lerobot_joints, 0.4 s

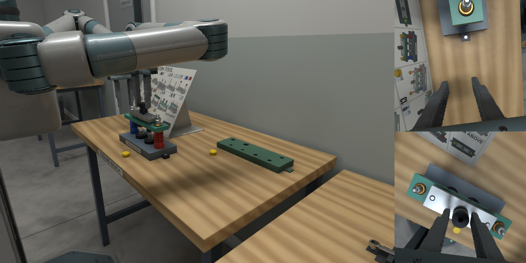R joints 97 17 -84 123 -80 93 -96, 428 -2 178, 0 0 -100, 38 -93 0, 40. L joints 123 48 -125 134 100 -69 -9, 444 239 133, 0 0 -100, -100 -6 0, 45. Torso joints 663. Base. Camera 38 -903 399, 55 77 -33, 81 -59 0
{"right_j1.pos": 96.9, "right_j2.pos": 17.3, "right_j3.pos": -83.6, "right_j4.pos": 122.5, "right_j5.pos": -80.0, "right_j6.pos": 93.3, "right_j7.pos": -96.3, "right_grip.pos": 31, "left_j1.pos": 123.0, "left_j2.pos": 47.9, "left_j3.pos": -125.0, "left_j4.pos": 133.7, "left_j5.pos": 99.5, "left_j6.pos": -68.6, "left_j7.pos": -9.4, "left_grip.pos": 35, "t1.pos": 662.7, "forward.pos": 0.0, "left.pos": 0.0, "turn_left.pos": 0.0}

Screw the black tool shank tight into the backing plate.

{"right_j1.pos": 94.2, "right_j2.pos": 16.7, "right_j3.pos": -80.6, "right_j4.pos": 122.5, "right_j5.pos": -81.2, "right_j6.pos": 97.0, "right_j7.pos": -151.5, "right_grip.pos": 31, "left_j1.pos": 123.0, "left_j2.pos": 47.9, "left_j3.pos": -125.1, "left_j4.pos": 133.7, "left_j5.pos": 99.5, "left_j6.pos": -68.6, "left_j7.pos": -9.3, "left_grip.pos": 35, "t1.pos": 663.1, "forward.pos": 0.0, "left.pos": 0.0, "turn_left.pos": 0.0}
